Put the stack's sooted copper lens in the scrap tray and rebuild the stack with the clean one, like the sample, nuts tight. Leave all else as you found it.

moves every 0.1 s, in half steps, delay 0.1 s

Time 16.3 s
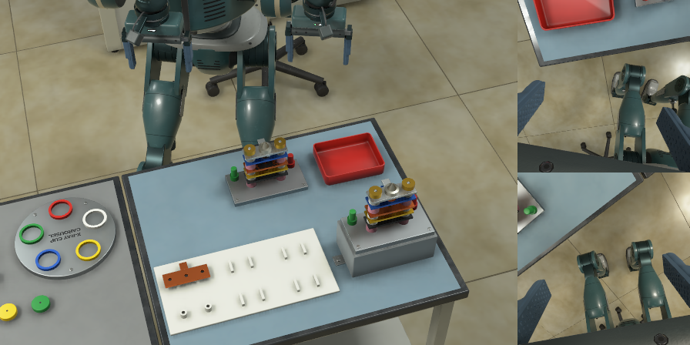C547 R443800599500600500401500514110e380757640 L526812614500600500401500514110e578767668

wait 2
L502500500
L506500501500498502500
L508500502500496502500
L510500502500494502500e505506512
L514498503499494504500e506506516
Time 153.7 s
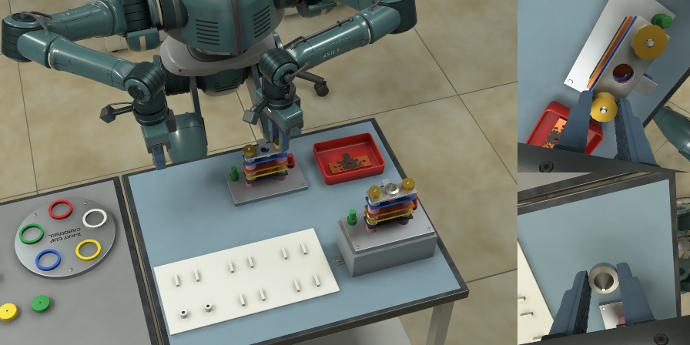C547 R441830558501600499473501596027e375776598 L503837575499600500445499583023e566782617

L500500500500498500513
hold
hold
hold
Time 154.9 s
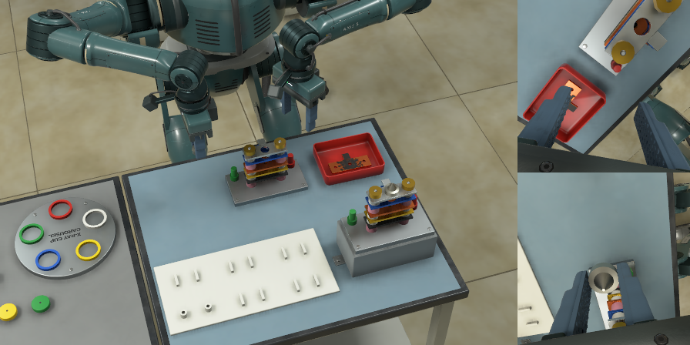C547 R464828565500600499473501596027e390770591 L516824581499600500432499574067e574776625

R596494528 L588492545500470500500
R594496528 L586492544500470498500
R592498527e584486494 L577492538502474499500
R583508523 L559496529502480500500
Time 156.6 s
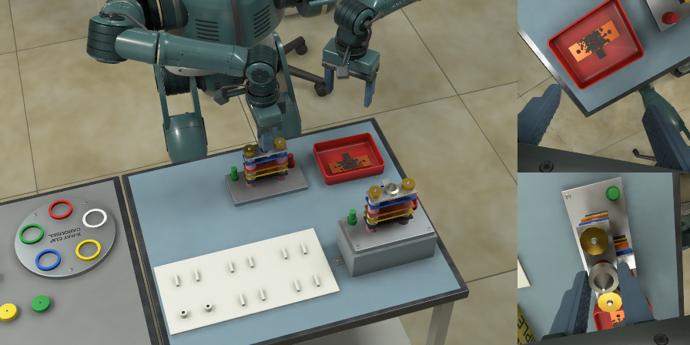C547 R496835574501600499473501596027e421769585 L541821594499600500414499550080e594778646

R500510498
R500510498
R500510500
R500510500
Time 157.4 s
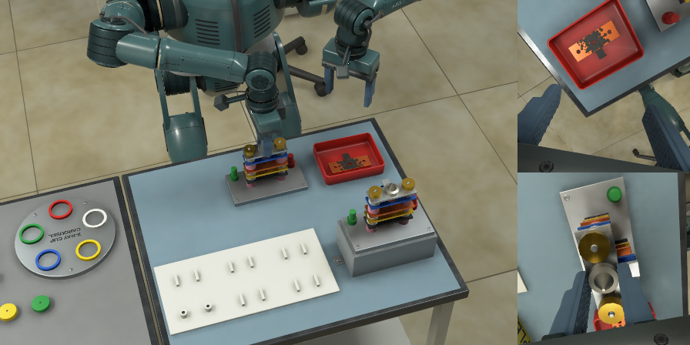C547 R496839574501600499473501596027e421770585 L541821594499600500414499551080e594778646

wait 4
R500500500
R500500500500500500512
hold
hold
hold
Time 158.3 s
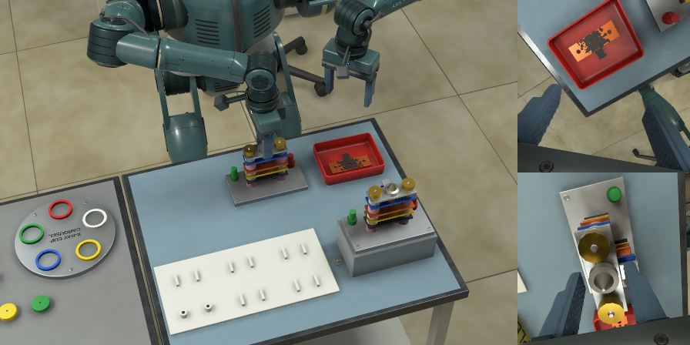C547 R496839574501600499473501596039e421770585 L541821594499600500414499551080e594778646

R500486500
R500460500
R492436500500498500540
R478424499500492500540
R452436494500480500540
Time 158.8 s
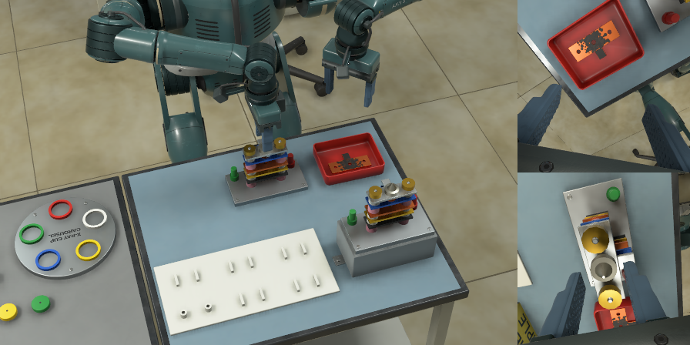C547 R495831574501600499472501596040e420768586 L542821594499600500414499551080e594778646

R424464489500466500500
R406488487500456500500
R401498485500454502500e409514510
R400500487500456502500e409516516
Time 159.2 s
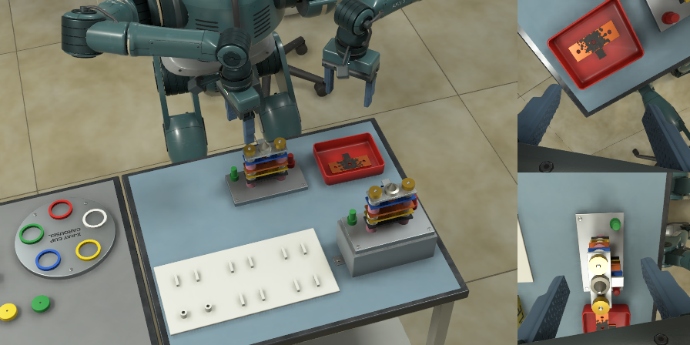C547 R481822572502600499452502588076e406767588 L541821594499600500414499551080e594778646

R400500487500456502500e411522519
R403500486500456500500e416528522
R404500488501456502500
R416500489500462502500
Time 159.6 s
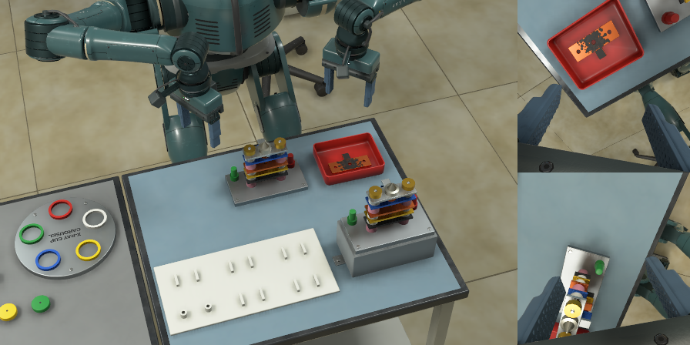C547 R460822569501600499427502568080e387772592 L541821594499600500414499551080e594778646

R438500493500472500500
R462502495500484500500
R484502498
R498500500501498502500
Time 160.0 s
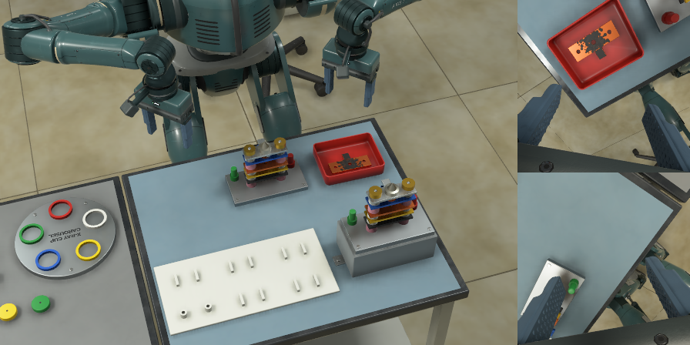C547 R446822568502600499414502551080e376777596 L541821594499600500414499551080e594778646

hold
hold
R500500500
hold
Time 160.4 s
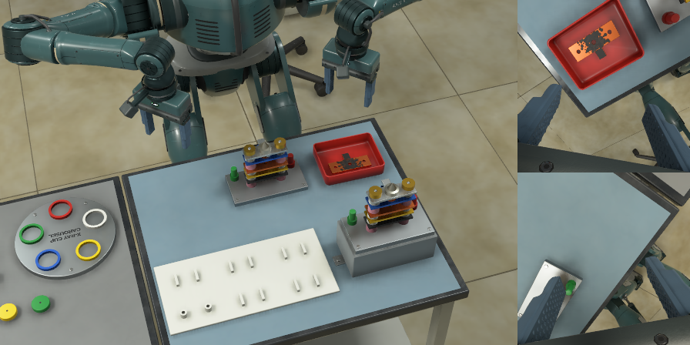C547 R446822568501600499413501550080e376777596 L541821594499600500414499550080e594778646

hold
hold
hold
hold
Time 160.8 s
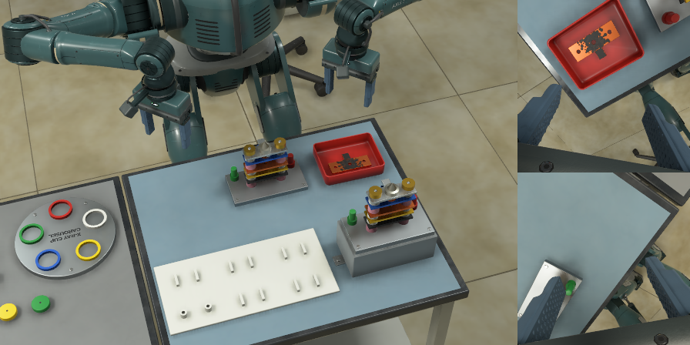C547 R446822568501600499413501550080e376777596 L541821594499600500414499551080e594778646

hold
hold
hold
hold
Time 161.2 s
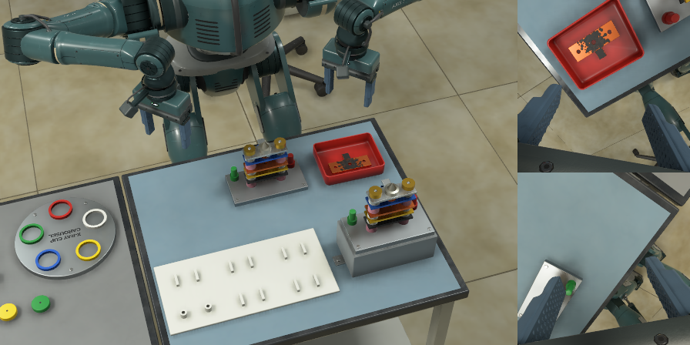C547 R446822568501600499413501550080e376777596 L541821594499600500414499551080e594778646

done
